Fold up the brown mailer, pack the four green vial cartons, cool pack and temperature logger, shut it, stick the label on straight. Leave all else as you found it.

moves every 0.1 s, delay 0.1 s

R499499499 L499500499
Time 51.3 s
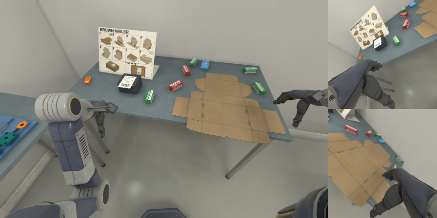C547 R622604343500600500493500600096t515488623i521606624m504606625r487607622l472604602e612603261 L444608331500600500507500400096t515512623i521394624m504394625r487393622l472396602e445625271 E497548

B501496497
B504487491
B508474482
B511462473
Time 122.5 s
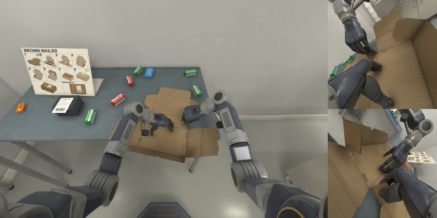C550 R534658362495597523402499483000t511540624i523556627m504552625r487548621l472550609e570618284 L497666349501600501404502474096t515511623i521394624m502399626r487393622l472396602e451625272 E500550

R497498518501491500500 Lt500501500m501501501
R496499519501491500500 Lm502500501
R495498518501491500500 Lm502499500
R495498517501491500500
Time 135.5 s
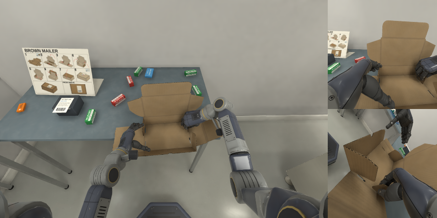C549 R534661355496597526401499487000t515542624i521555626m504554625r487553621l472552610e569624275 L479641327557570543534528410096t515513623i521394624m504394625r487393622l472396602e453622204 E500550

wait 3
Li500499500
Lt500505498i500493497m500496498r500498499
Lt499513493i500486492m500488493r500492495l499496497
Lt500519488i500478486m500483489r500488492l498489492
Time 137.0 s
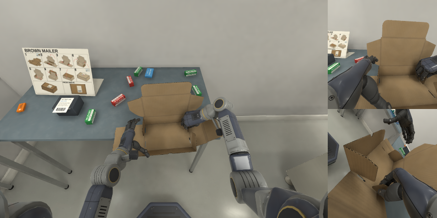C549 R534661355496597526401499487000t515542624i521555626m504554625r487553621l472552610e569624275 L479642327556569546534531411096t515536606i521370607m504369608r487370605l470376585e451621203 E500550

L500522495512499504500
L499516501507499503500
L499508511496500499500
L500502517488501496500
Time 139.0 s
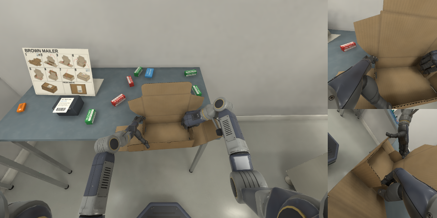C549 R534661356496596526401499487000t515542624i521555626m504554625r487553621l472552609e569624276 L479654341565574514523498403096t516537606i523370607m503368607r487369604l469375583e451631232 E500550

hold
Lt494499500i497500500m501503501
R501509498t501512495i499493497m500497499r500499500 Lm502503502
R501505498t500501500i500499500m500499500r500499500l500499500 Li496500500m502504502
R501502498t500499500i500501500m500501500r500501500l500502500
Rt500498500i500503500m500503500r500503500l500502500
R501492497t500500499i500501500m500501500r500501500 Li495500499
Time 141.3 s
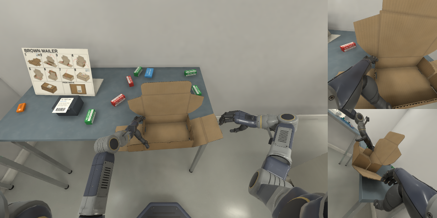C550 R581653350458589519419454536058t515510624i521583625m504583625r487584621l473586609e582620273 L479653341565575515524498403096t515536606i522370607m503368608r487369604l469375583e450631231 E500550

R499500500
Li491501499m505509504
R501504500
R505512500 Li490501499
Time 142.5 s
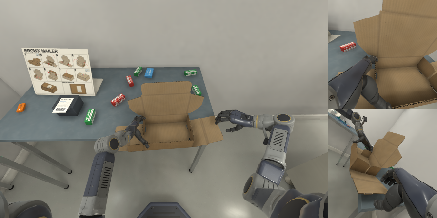C550 R574648349459589520420454539058t515510624i521583625m504583625r487584621l473586609e577624269 L479653341565575515524499403096t515536606i522371607m503369608r487369604l469375583e450631231 E500550

R456476498500495499500
R454479500499491498500e495500502 Li488499498
R455484500498489496500 Lm508510504
R459489501497489492500
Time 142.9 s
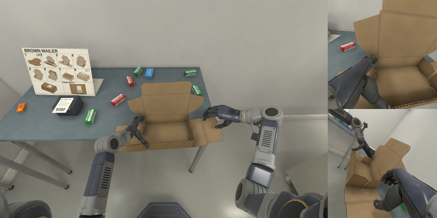C550 R555639348459590517417456534058t515510624i521583625m504583625r487584621l473586609e572626267 L479653341565575515523499403096t515536606i522371607m503369608r487369604l469375583e451631231 E500550

R463495501497488490500t500498500i500502500m500502500r500502500l500501500
R469499501498488489500
R473505501502488488500t500496500i500503500m500503500r500503500l500503500
R477510501509488487500l500503500 Li487499497m509511504
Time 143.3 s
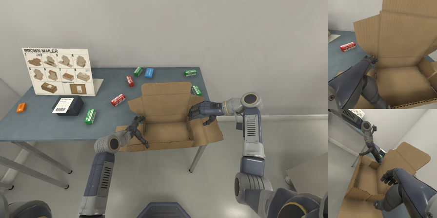C550 R538636348473596507405472517061t515509624i521585625m504585625r487586622l473587609e571623275 L479653341565575515524499403096t515536606i522371607m503369608r487369604l469375583e451631231 E500550

R480514500515488487500t500498500i500502500
R482518500518489486500 Lm509511505
R487517500515491488500 Li487498497
R493508500508496494500
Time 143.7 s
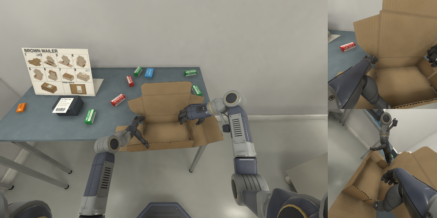C550 R531642348488597522401489498065t515506624i521587625m504587625r487587622l473590609e569625272 L479653341565575515523499403096t515536606i522371607m503369608r487369604l469375583e451631231 E500550

Li486498497
Lm510512505
hold
hold
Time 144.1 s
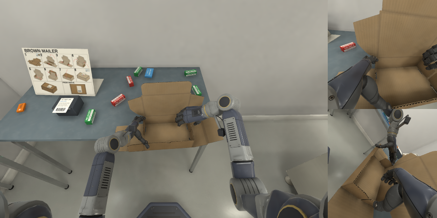C550 R530644349493595529400494494066t515506624i521587625m504587625r487587622l473590609e568626271 L479653341565575515523499403096t515536606i522371608m503369608r487369604l469375583e451631231 E500550

R500500499
Li485498496
R500500499
R500500499 Lm511512505
Lm511513505
hold
R502500499500500501500t500504500i500496500m500497500r500497500l500496500 Li484498496
R518496498499504507500t500507500i500497500m500498500
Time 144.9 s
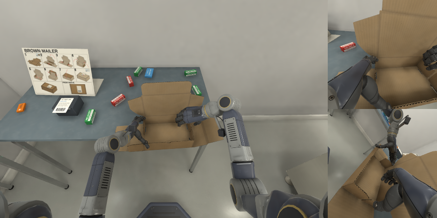C550 R530645348492595529400493494064t515507624i521586625m504586625r487587622l473588609e568626270 L479653341565575515523499403096t515536606i522371608m503369608r487369604l469375583e451631231 E500550

R538492496498509513500t500502500m500498500
R548492495497511517500t500507500i500496500m500498500 Li484498495m512513505
R549495495497511518500t500499500i500499500m500499500 Lm512513506
R549500496497511517500 Lm512514506
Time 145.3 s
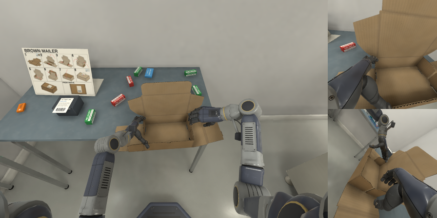C550 R548641347474593527405470509055t515513624i521582625m504584625r487584622l473586609e570627266 L479653341565575515524499403096t515536606i522371607m503369608r487369604l469375583e450631231 E500550

R549503497497511517500 Li483498495
R549505499497511517500
R549508499497511516500
R548510499497511516500 Li483497495m513514506
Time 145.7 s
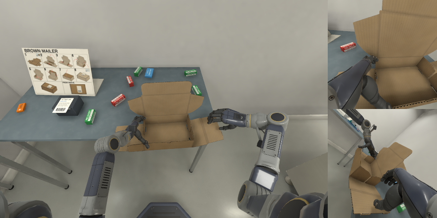C550 R569644347455585529419448526058t515511624i521583625m504584625r487584622l473586609e575626266 L479653341565575515524499403096t515536606i522371607m503369608r487369604l469375583e450631231 E500550

R546512498497511516500 Lt495497501
R538522499498508512500 Li482497495
R527533499499504506500
R514541499499502502500 Lt496497502
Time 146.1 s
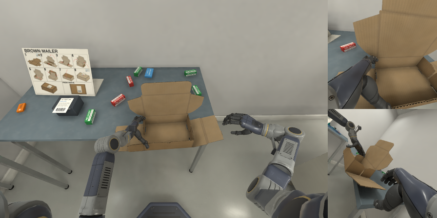C550 R584651347444576532433435537058t515510624i521583625m504584625r487584622l473586609e581623269 L479653341565575515524499403096t514537605i522371607m503369608r487369604l469375583e450631231 E500550

R502544499 Lm513515506
R490531499
R482512499 Li481497494
R481492499500498499500 Lt497497502m514515506
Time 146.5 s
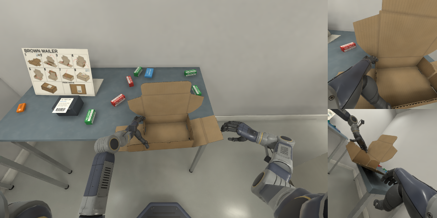C550 R584666346443576532434435538058t515510624i521583625m504584625r487584622l473586609e585619272 L479653341564575515524499403096t514537606i522371607m503369608r487369604l469375583e450631231 E500550

R484477499500497499500e490508490
R484470501497497495500e490508489
R482468503495498491500
R480468504494499490500 Lm514516506
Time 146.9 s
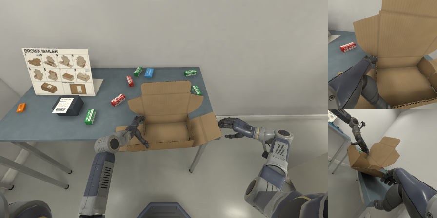C550 R577656347447580528429440537058t515510624i521583625m504584625r487584622l473586609e579623268 L479653341564575515524499403096t515537606i522370607m503369608r487369604l469375583e450631231 E500550

R478470503494499490500 Li480498493
R472473503496498492500
R467476502498498495500
R476485501 Lm515516506
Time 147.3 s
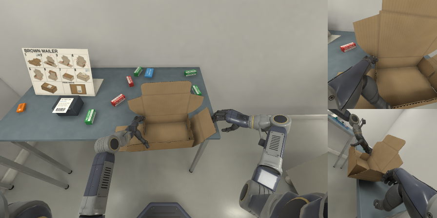C550 R565643348459589521420454539058t515510624i521583625m504584625r487584622l473586609e574626265 L479653341564575515524499403096t515537606i522371607m503370608r487369604l469375583e450631231 E500550

Lt497497502i479496493
hold
Ri501501500 Lm515516506
Lm515516507
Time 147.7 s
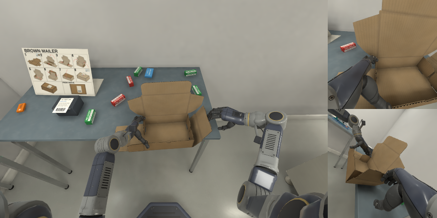C550 R563642348459589521420454539058t515510624i521583625m504584625r487584622l473586609e573626265 L479653341564575515524499403096t515536606i522371607m503370608r487369604l469375583e450631231 E500550

R498498500
R490495500500497500500i500501500 Li478496493
R480491500500494500500 Lm516516507
R472489501499492498500
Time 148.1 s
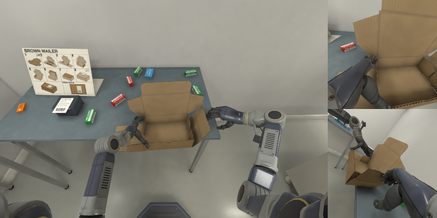C550 R560640348458589519419454537058t515510624i521583625m504584625r487584622l473586609e573626266 L479653341564575515524499403096t515536606i522371608m503369608r487369604l469375583e450631231 E500550

R467489501498492495500
R465491501497491493500 Li477496491
R465494500497490491500t500498500i500503500m500502500r500501500l500502500
R468497501498489489500
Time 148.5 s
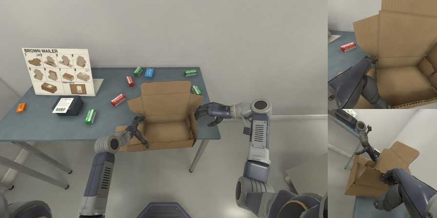C550 R544636348465593510410464525059t515510624i521583625m504584625r487585622l473586609e572625271 L479653341564575515524499403096t515536606i522371608m503369608r487369604l469375583e450631231 E500550

R471502501499488488500t500497500i500505500m500503500r500503500l500503500
R474507501505488488500t500497500i500507500 Lm516517506
R477513500513488487500i500508500
R480517500517488486500i500508500
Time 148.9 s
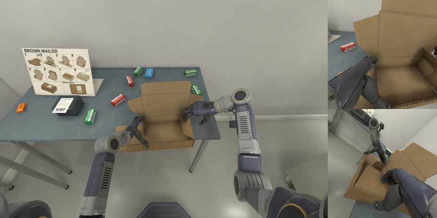C550 R534639348482597513402481506065t515507624i521586626m504587625r487587622l473589609e570624274 L479654341564575515524499403096t515537606i522371608m504369608r487369604l469375583e450631231 E500550

R482520499518489486500t500501500i500503500r500498500l500498500
R486523500517493490500t500506500i500497500m500499500 Lm516517506
R490524501515496494500t501513500i500491500m500497500r500495500l500495500
R496523501514499498500t501522498i500487500m500494500 Lt496496502i477495491
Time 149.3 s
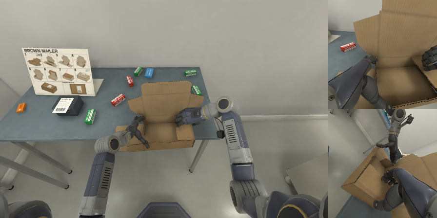C550 R528647349493594534400495492061t515510624i521586625m504586625r487586622l473587609e568626269 L479654341564575515524499403096t515536606i522371608m504369608r487369604l469375583e451631231 E500550

R499522501512500500500t502522497i500488499m500494499r500496500l500496500
R500522501510500501500t503524497i500488499m500494500r500497500l500497500
R500519501509500501500t504525495i500488498m500493499r500494500l500494500
R500517500508499501500t504526495i500489498m500493499r500493500l500494500 Lt495497503i477495491m517517506
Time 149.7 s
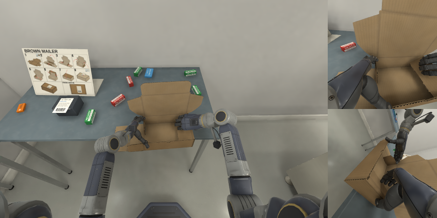C549 R529655351494585552400498492044t512517624i521574625m504578625r487579622l473580609e563630257 L479654341564575515524498403096t516536606i522370607m503369608r487369604l469375583e450631231 E500550

R500515500507499502500t505526494i500489498m500493499r500493500l500494500
R500514500506500502500t506526494i500490498m500494499r500494500l500495500
R501512500506500501500t507526494i500491499m500495500r500495500l500496500 Li477496491
R500511500505499501500t507525494i500491499m500495500r500496500l500496500 Lm517518506
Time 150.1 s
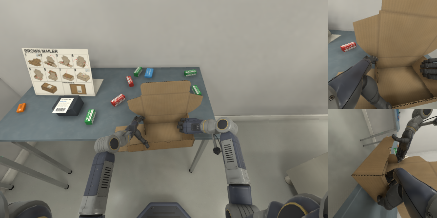C549 R531659352493579561400498492028t511526622i521566623m504570623r487572622l473574609e562631253 L479654341564575515524498403096t516536607i522370607m504369608r487369604l469375583e450631232 E500550

R499510500504499501500t507525493i500491499m500495500r500496500l500496500 Lt495497501
R499509500504499501500t507525492i499491498m500494499r500495500l500495500 Lt494497501
R499508500503499501500t508525491i499491497m500494499r500495500l500495500 Lt494497501
R498508500502499501500t508524491i500492497m500495499r500495500l500495500
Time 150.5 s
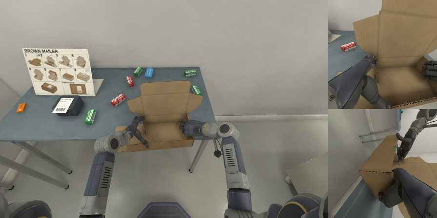C549 R534661353493574567400498491010t511536621i520558622m504563623r487566622l473568609e560632249 L479654341564575515525498403096t515536606i522370607m503369608r487369604l469375583e450631232 E500550

R496508500502499502500t508523491i500492498m500495499r500496500l500495500
R497507499t508523491i500491498r500497500
R497507499498499500500t507524490m500497500r500497500l500497500 Li477496491
R496506500493501497500t507524489i500488496m500495499r500497500l500497500
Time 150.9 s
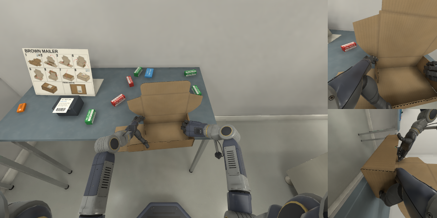C549 R535661353492571570400497491004t511539621i521557623m504559623r487561622l473563609e559632248 L479654341564575515525498403096t515536606i522370607m504369608r487369604l469375583e450631232 E500550

R495505500489503494500t508524489r500497500
R496505501489503495500t508525489i499487495r501495498 Lm518518505
R498506500491500498500
R500506500494496505500 Li477496491
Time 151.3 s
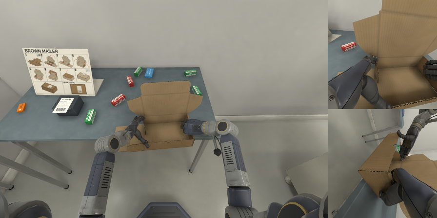C549 R535661353499579561400503494004t511539621i520557623m504558623r488558621l473560609e562631252 L479654341564575515525498403096t515536606i522370607m504370608r487369604l469375583e450631232 E500550

R501505500496491511500t508526488r500498499
R502505500497489515500
R502504500498489516500
R502503500498490515500t508524489l500498500
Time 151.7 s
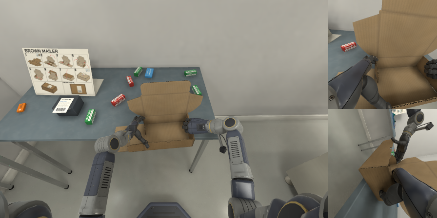C549 R535661353478579557403487482004t511540621i520558624m504559623r487560621l473561609e564630256 L479654341564575515525498403096t515536606i522370607m503370608r487369604l469375583e450631232 E500550

R501502500498490513500
R500501500498494509500
Rm501495498l501495499 Li477496492
Lt495497502m512507502
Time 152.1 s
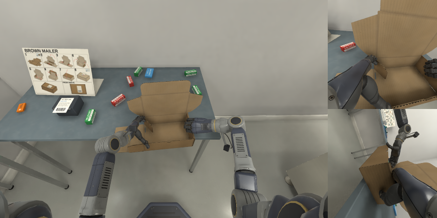C549 R535661353463576554407474473004t511539621i520557624m504559624r487560621l472563610e567629262 L480653341565575514523498403096t515536606i520365602m512384613r487369604l469375583e451631231 E500550

R501502499499497503500 Li480503497m510500500
Li480504498m509498499
Li481505499m508495498
Li482506500m507493497
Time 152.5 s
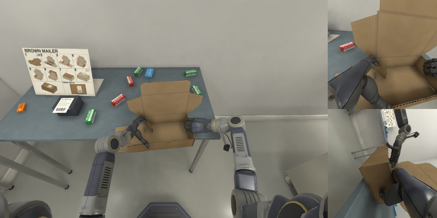C549 R535661353464576554407475473004t511539621i520557624m505559624r487560621l473562610e568629262 L480653341565575514523498403096t515536606i520365602m512384613r487369604l469375583e451631231 E500550

Rt507523490i500488495r500498500 Li482507501m506490496
R500501499496497505500t507520492i500489496m500496498 Li483508503m505487495
R499499499492497505500t505516494i500492497m500497498r500499500l500496499 Lt495498501i484509504m505485494
R499498499486496506500t502506498i500497499m500499499l500499500 Li484510505m504484493
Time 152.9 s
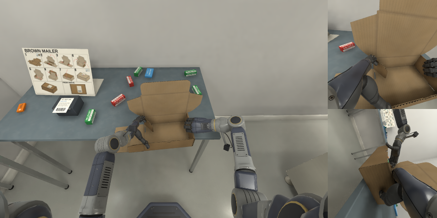C549 R535660353463578550407473474005t511538622i520557624m505558624r487560622l473562610e568628263 L480653341565575514522498403096t515536607i520365601m510380613r487369604l469375583e450631232 E500550

R498497499482496507500t500500499i500501500m500501500r500501499l500501500 Li485511507m504483492
R498496500480496507500t501500499i500502500m500502500r500502500l500502500e514487527 Lt496498501i486513508m503483491
R497496501479496507500m500501500r500501500l500501500 Li486514508m504485491
R498495501480497505500t502502500i500501500m500502500r500502500l500502500 Li487516509m503487492
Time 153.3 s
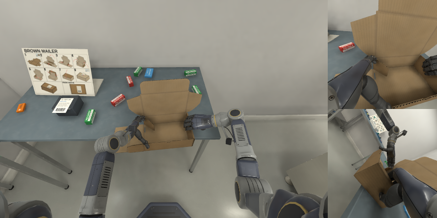C550 R534659352454585525411459479012t508533622i520560624m505561624r487561622l473565610e572623274 L480653340565575514522499402096t515536606i519364602m508371609r487369604l469375583e450631231 E500550

R497495501480497505500t503501500i499502500m500503500r500503500l500503500 Li487517509
R498496501481497505500i499502500m500503500 Li494510505m499498498
R499498501482497504500t507501501i500501500m500502501r500499500l499495499 Li508495498m497507504
R500499501488498502500t508515497i501493498m500496499r501497499 Lt498498501i510492496m496509505
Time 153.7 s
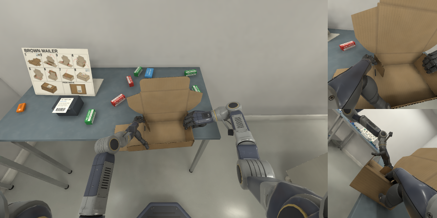C550 R534658351449586498415449488019t509530623i520564625m504565624r487564622l473567610e574616285 L479655340565575513523497403096t513536606i511377610m507363604r487369604l469375583e451631230 E500550

R501500500t508528491i501486496m500493498r501496499l500497499 Lt499498501i507493496m496507504
R503501499t508533486i500485494m500492497r501495498l500496499 Li506494496
R503500499t508531487i499488496 Lt500498502i506496498
R503499499i499489496m500496499l499496500 Li506498499
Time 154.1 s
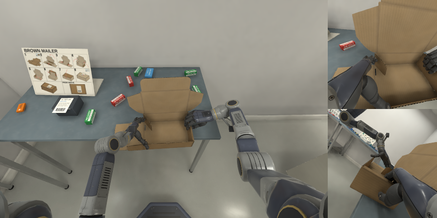C550 R535658351449586494415449489008t511535622i521557623m504558622r488559620l474566609e575614287 L479655340565575513523497403096t513536606i521369606m503369608r487369604l469375583e451631230 E500550

Rm500498500r500499500 Lt500499501
R500499498t507529487i500488496m500497500l498495499 Li501500500m501500500
R498499497 Lt499499500i500500501
R498503497499501502500m500497499 Li500501501
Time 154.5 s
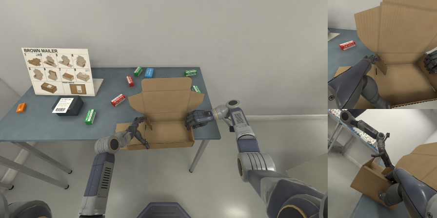C550 R535658351450586495414450489007t511535623i521557623m504557623r488558620l474565609e575615286 L479655340565575514523497403096t515536607i523368606m504370608r487369604l469375583e451631230 E500550

R498508497t506530486i499489496r500499500l499497500 Lt500499500i499501501
R499511497 Lt500500501
R498515497t506529487 Li499501501
R498517496 Lt499500500
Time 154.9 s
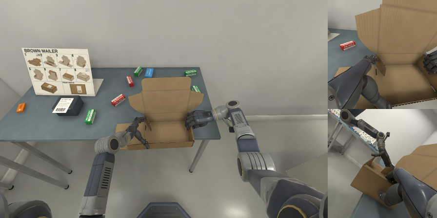C550 R535659352450586495414450489006t512537622i521558624m504558623r488559620l472567609e575614288 L479655340565574514523497403096t517536607i521369607m504370608r487369604l469375583e451631231 E500550

R498519495t507528487i500487495m500496498r500498500l501497500 Li500501500
Lt496500500i500501500
R498517493
Lt497499500
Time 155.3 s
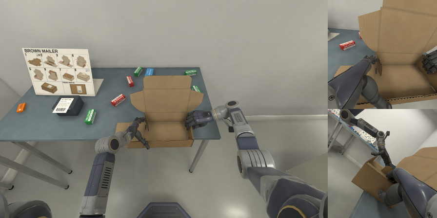C550 R536660352450586495414449490006t514539621i521560624m504558624r488559621l472567609e575613289 L480655340565575514523497403096t515536606i521370607m504370608r487369604l469375583e451631231 E500550

hold
hold
R497506493t505524490i499486496r500497499l500498500 L500494499t498499501
R497497493t503517494i499490497m500497499r500498499 L499484497
R497495495t501506498i500497499m500499500r500499500l501500500 L499470493
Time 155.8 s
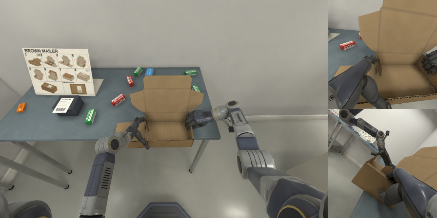C550 R536660352450587494414450490005t514539621i522560624m504558624r488559621l472567609e575614289 L480654340565575514523497403096t514536606i521370607m504370608r487369604l469375583e451631231 E500550

R498494497t500499500i500501500m500501500r500501500l500502500 L499462488t500500501
Rt500498500i500502500m500502500r500503500l500504500 L500473490t502500500
Rt500498499i500503499m500503499r500504500l499505500 L500490495
Rt500498499i500503499m500503499r500504500l500505500
